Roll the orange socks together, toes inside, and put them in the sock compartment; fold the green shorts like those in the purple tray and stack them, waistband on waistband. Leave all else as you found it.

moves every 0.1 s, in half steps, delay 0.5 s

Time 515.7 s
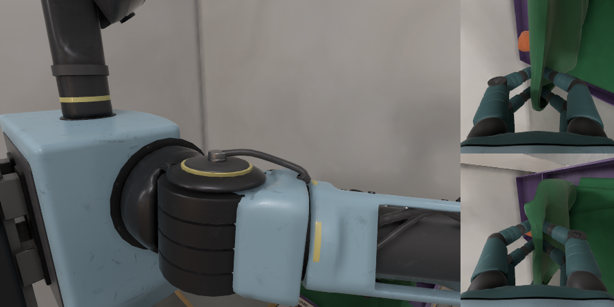C516 R592599393557564551452577457003t519489629i519508628m481510629r481492628e563536294 L564599425558564550452577457003t518511629i519492629m481490629r481510629e460562423

R470526477493500506500 L470526477495498507500
R472526478493500506500 L470526477495500507500
R474526479 L471526480495500507500
R474526479496500505500 L473526481496500505500
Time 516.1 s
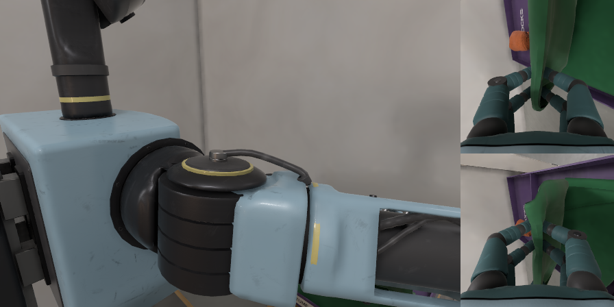C516 R587603389555568549449574455003t519489629i519508628m481510629r481492628e563536291 L559603420555568548449573455003t518511629i519492629m481490629r481510629e458565423

R475526481496500505500 L475528481496500505500
R479526483 L477526482e496508500
R481526484497498503500e500502500 L479526483497500503500
R481526484497498503500 L480526486497498503500
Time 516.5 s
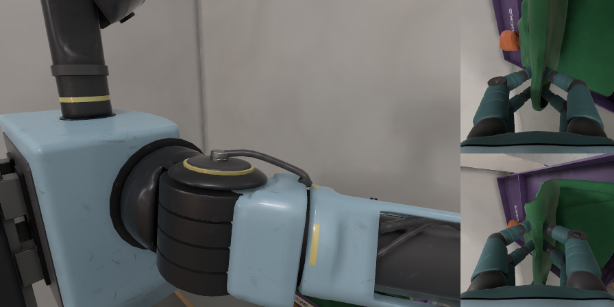C516 R583608385553571546447570453003t519489629i519508628m481510629r481492628e562538290 L555607416553571546447570453003t518511629i519492629m481490629r481510629e456567423

R482524486497500503500 L481526488494498504500
R481524488497500503500 L483524489
R483524489497500503500 L485524490497500503500
R485524490496500505500 L487524490497500503500
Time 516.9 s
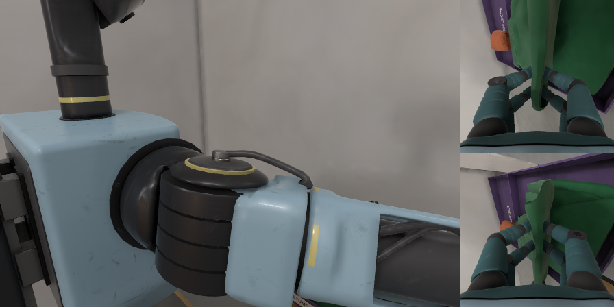C516 R579612382551573545445568451003t519489629i519508628m481510629r481492628e562539288 L551612413551573545445568451003t518511629i519492628m481490629r481510629e454569423

R487524490t500516492 L487524490496500505500
R488524491497500503500 L487524490
R491516494 L490516494
R494508498497500501500
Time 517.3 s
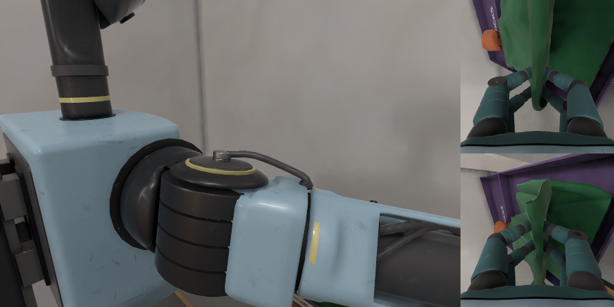C516 R577617379549575544444566450003t519489629i519508628m481510629r481492628e562540288 L549617411549576543444565449003t518511629i519492628m481490629r481510629e454571422

hold
hold
hold
R493500495 L494500498
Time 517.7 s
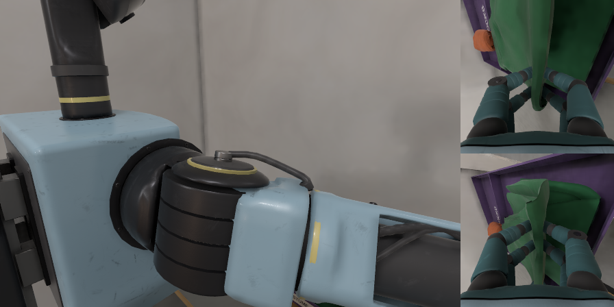C516 R575621378548577542442564449003t519489629i519508628m481510629r481492628e561541289 L547621409547577542442563448003t518511629i519492628m481491629r481510629e453572421

R490502494499500502500 L491504494499502502500
R487504490 L487506490
R486506488 L483508489
R484508487 L483508489497500501500
R482508486 L483508489
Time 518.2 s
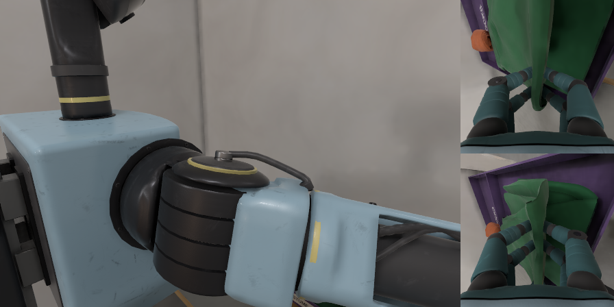C516 R575622378547578542442563449003t519489629i519508628m481510629r481492628e561542289 L547622409547577542442563448003t518511629i519492628m481491629r481510629e452573421

R483508489499500502500 L485508490
R487506490 L485506490
hold
hold
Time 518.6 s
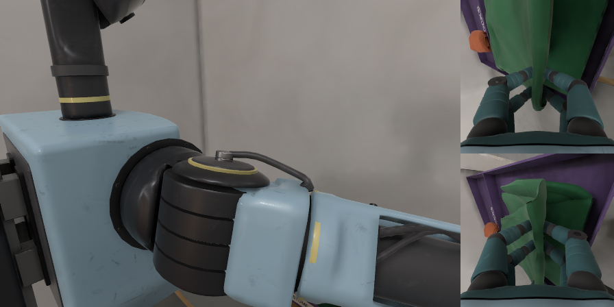C516 R574623376547578541441563448003t519489629i519508628m481510629r481492628e561542288 L545623408547578541441563449003t518511629i519492628m481491629r481510629e452573421

hold
R496498499 L496500499499500502500
hold
hold
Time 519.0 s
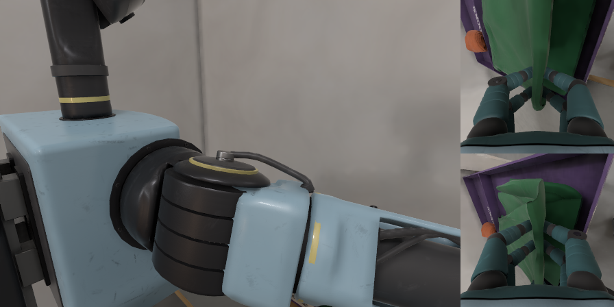C516 R571624374546578541441562448003t519489629i519508628m481510629r481492628e561543287 L543624406547579541441562448003t518511629i519492628m481491629r481510629e451575421

hold
Rt500522488i500469479m500468478r500530479 Lt500478488i500531478m500532478r500468478
Rt500523487i500468477m500466476r500532477 Lt500477487i500532476m500533476r500466476
Rt500521489i500470480m500468479r500530480 Lt500479489i500530479m500531479r500468479
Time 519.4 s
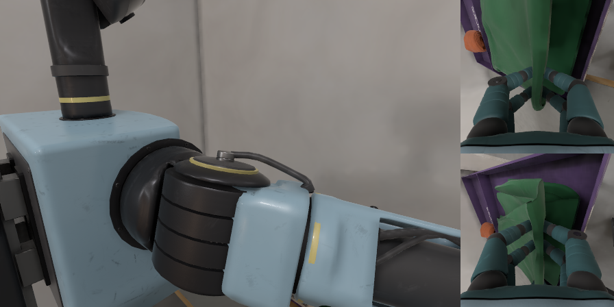C516 R571625374546579541441562448003t519489629i519508628m481510629r481492628e561543287 L543625406546579541441562448003t518511629i519492628m481491629r481510629e450575421

Rt499520490i500472482m500470481r500528482 Lt500480490i500529481m500529481r500470480
Rt499518491i500474484m500472483r500525484 Lt500482491i500526484m500527484r500473483
Rt500510496i500486493m500484492r500514493 Lt500490496i500514493m500515493r500484492
Rt500498501i500503501m500501500r500497501 Lt500502501i500497501m500498501r500501500
Rt500494502i500509503m500507502r500491503 L497498501t500506502i500491503m500492502r500507502
Rt500493502i500510503m500508502r500490503 Lt501506502i500490502m500492502r500508502
Rt500494502i500508502m500507502r500491502 Lt501505502i500492502m500492502r500507502
Rt500495501i500507501m500506501r500493501 Lt500504501i500494501m500494501r500506501
Rt500497500i500503500m500503500r500497500 Lt500502500i500497500m500497500r500503500
Rt500499500i500501500 L498498499
Rm500499499
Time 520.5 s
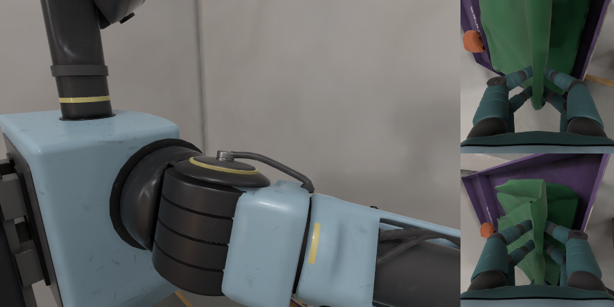C516 R571625374546579541441562448009t519487630i519512630m481513630r481489630e561543287 L543625406546579540440561448009t518514630i519488630m481488630r481513630e451575421

Rt500497500i500502500m500502500r500497500 Lt500503500i500497500m500497500r500503500
R497498501498500499500
L497496501501498498500
hold
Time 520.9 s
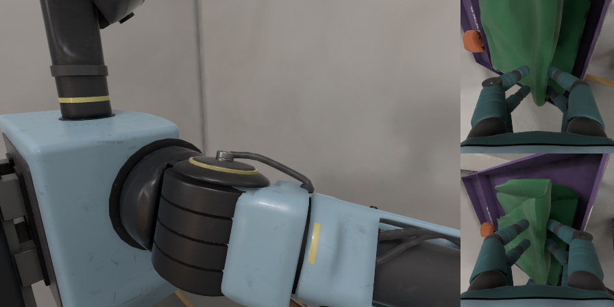C516 R571624374546579541441562448025t519480631i519521632m481521631r481480631e561543287 L543625406546579540440561448024t519520632i519480631m481480631r481520631e451575421

Rt500497500i500504500m500504500r500496500 Lt500504500i500496500m500496500r500503500
L496498499500500500500
R496498499
Ri500501499
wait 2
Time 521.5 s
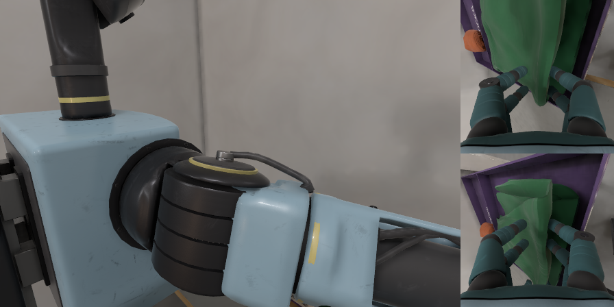C516 R571624374546579540441561448030t519477631i519523632m481522631r481477632e561543287 L543624406546579541441562448029t519523632i519477631m481477631r481523632e451575421

Rt500496500i500503500m500503500r500497500 L497498501t500503500i500497500m500497500r500504500
hold
R497496501
hold
Rt500497500i500504500m500503500r500497500 Lt500503500i500497500m500496500r500503500
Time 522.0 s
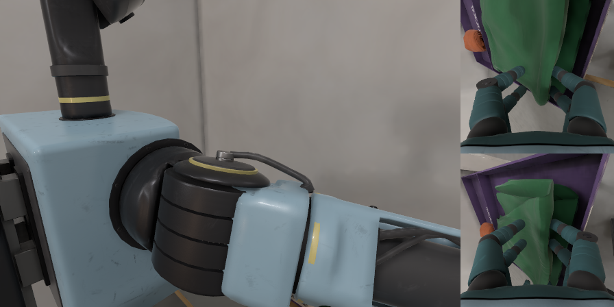C516 R571624374546579540441561448036t519474632i519526631m481526632r481473632e561543287 L543624406546579541441561448037t519527632i519473631m481474631r481526632e451575420

R496496499 L496496499i500497500
R490492492 L490490494
R477482482i500501500 L479480483497500501500m500499500
R467470474497500501500i500501500m500502500r500498500 L470470473i500498500m500499500r500501500
R465462469497500503500 L465462469497500503500
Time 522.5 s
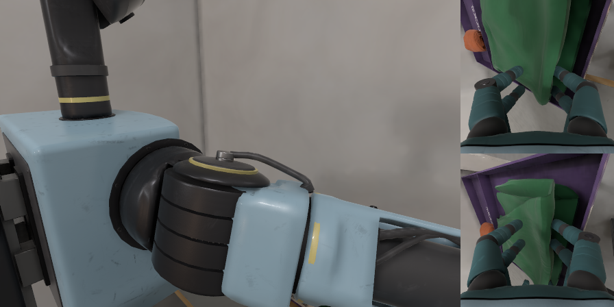C516 R571624374546579540441561448042t519470631i519529631m481529632r481471632e561543287 L543624406546579541441561448042t519530632i519471631m481471631r481530632e451575421

R468456472495500507500t500497500i500503500m500503500r500497500e496474473 L466456471496500505500t500503500i500497500m500497500r500503500e501492509
R475452477493498508500 L472454478494500509500
R479450483491500512500t500496500i500504500m500504500r500496500 L481450484491500512500t500504500i500496500m500496500r500504500
R483448489489500511500 L486448488490500513500
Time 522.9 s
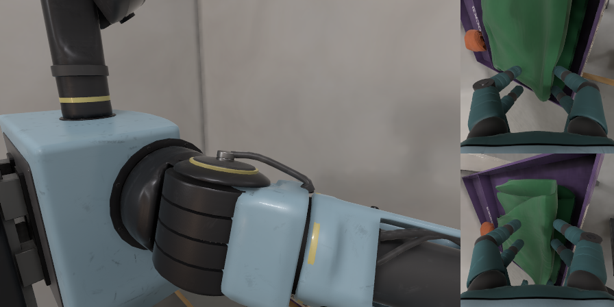C516 R569623372546579540441561448048t519468631i519532631m481531632r481469632e561542286 L541622404546579540441561447047t519532632i519468631m481468631r481532632e450575421

R488448493488500513500t500496500i500504500m500504500r500496500 L488448491488500513500t500504500i500496500m500496500r500504500
R493448497489500511500 L491450494489500511500
R496452499488500513500t500497500i500503500m500503500r500496500 L496452499489500511500i500497500m500496500r500504500
R499454502488500513500 L499452502488500513500
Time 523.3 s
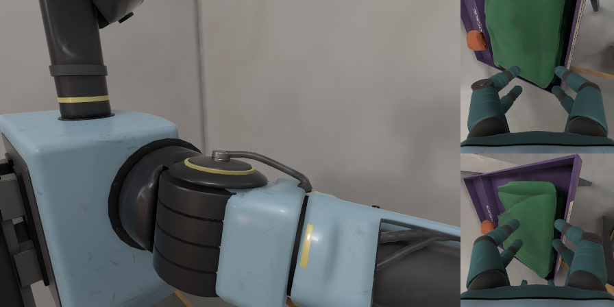C516 R564616368543582538439558446052t519465631i519534631m481534632r481466632e560539281 L536616400543582538439558446052t519535632i519466631m481466631r481534632e449574422

R502456505488500513500t500498500i500503500m500503500r500497500 L502456505490500513500t500502500i500497500m500497500r500503500
R505458509488500513500 L504458506490500513500
R507460509488500513500t500498500i500503500m500503500r500498500 L507460509490500513500t500503500i500497500m500498500r500502500
R506460511488500513500 L507460509488500513500
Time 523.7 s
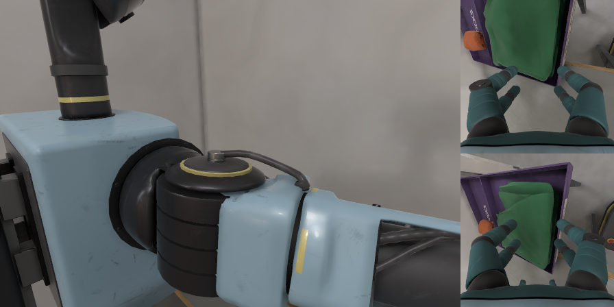C516 R563607366538586533435550442060t519461631i519538631m481538632r481462632e560535278 L535607398538587533435550442060t519539632i519462631m481462631r481538632e451572423

R508460512491500512500t500498500i500502500m500502500r500497500 L508462512489500511500t500502500i500498500m500498500r500502500
R510462513491500512500i500502500 L510462513489500511500i500498500
R508468512493500508500e505482519 L511470511492500510500e517484494
R506480507 L506480507e515482500
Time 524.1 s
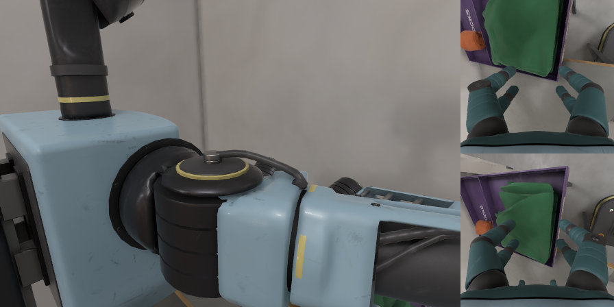C516 R563601367531591527432541439065t519459631i519540631m481540632r481460632e560532279 L535600399531591527432542440064t519540632i519460631m481459631r481540632e454569423

hold
L497496501
R496498500500500500500
hold
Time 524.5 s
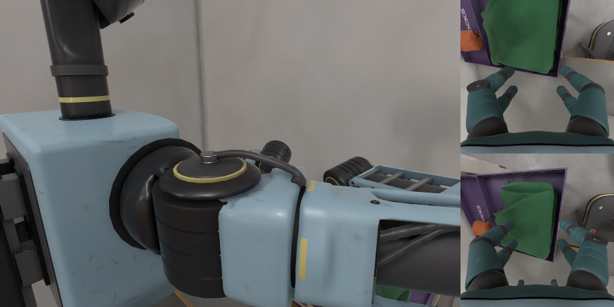C516 R565595369525594522430533437069t519458632i519542631m481542632r481457632e561530282 L537594400525594522429533438068t519542632i519458631m481458631r481542632e458566422

hold
hold
R498500499 L497500501
hold
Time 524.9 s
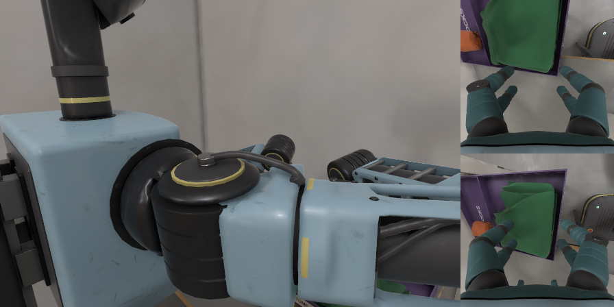C516 R566593369524595520429531437069t519457632i519543631m481542632r481457632e561528283 L538593401523595520429531437069t519543632i519457631m481458631r481542632e460564422

R498500499 L497500501
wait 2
R514504512507502505500
R532510523513506510500
R547516534518510514500
R554520539522512515500
R557524540523512518500
R560528543525512519500
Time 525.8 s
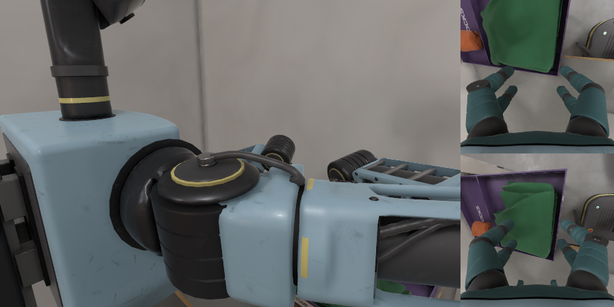C516 R566593369523595521429531437069t519457632i519543631m481542632r481457632e561528283 L538593401523595520429531437069t519543632i519457631m481458631r481542632e460564422

R564532545527514519500
R567538548530514521500
R569542547532516522500
R571544550532516522500
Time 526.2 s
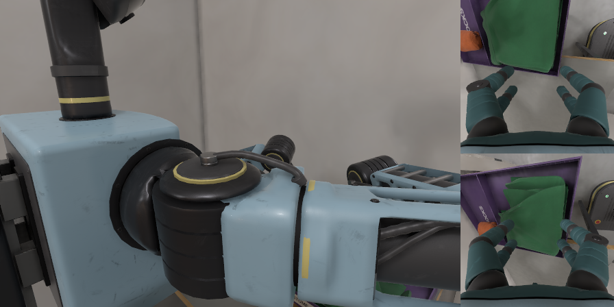C516 R573596375517594529423531444069t519457632i519543631m481542632r481457632e562529284 L538593401523595520429531437069t519543632i519457631m481458631r481542632e460564422

R567548548530516521500
R565550547527514517500
R560552543525514514500
R557552540523512513500
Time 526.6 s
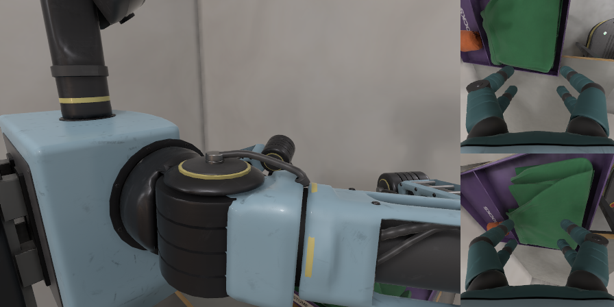C516 R584602383508591541416528454069t519457632i519543631m481542632r481457632e562533287 L538593401523595520429531437069t519543632i519457631m481458631r481542632e460564422

R550550537519512512500
R544550535519510512500
R541548532517510511500
R535546527515508510500
